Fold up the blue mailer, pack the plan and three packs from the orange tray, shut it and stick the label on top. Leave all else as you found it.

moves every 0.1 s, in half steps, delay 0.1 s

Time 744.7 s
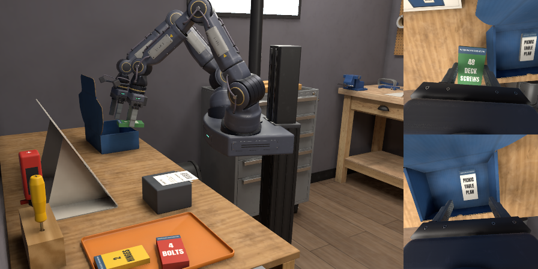C515 R401589671476596488456500590085e469484699 L424586617479597493465499594057e498476612

R608478569498524504500 L434510594503486494500
R608478567498522504500 L431514591503484494500
R605480566500522506500 L436522584505484493500
R608480569500522506500 L446552566503490494500
R602480564498520504500 L462582541501494499500
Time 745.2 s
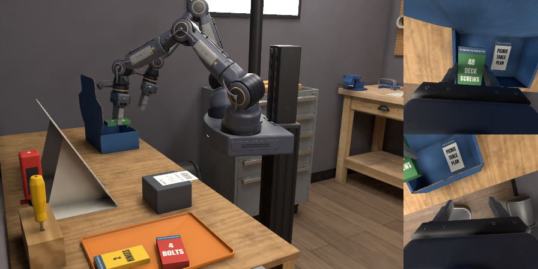C515 R430583691468595493477499597085e495470709 L406592642488599493451500587057e483495627

R564488537499514501500 L477600516
R524496511500506500500 L486604499
L492574491501500501500
L499538493
L503512497
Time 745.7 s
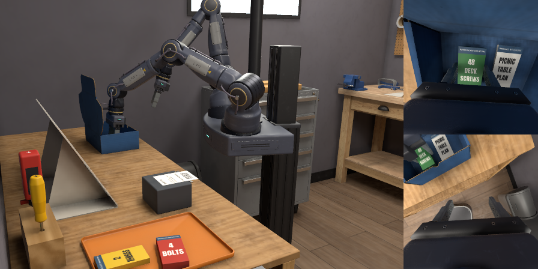C515 R440581697466594494485500599085e510467716 L401615645488599493449500586057e472515632

hold
L501498499
R501498499
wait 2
L503498497500500500513
hold
L501498499
hold
